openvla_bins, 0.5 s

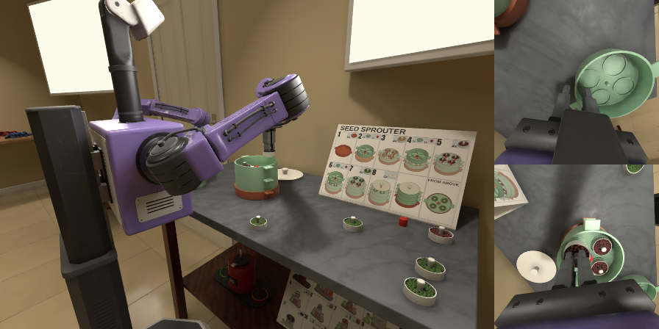R 86 -68 938, 4 96 27, -81 19 -56, 11. L -200 -4 1118, 4 96 28, -98 9 -19, 26. Base. Camera 396, -4 -96 -28

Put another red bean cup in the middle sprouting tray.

126 134 133 128 128 128 1 128 128 128 128 128 128 72 128 128 128
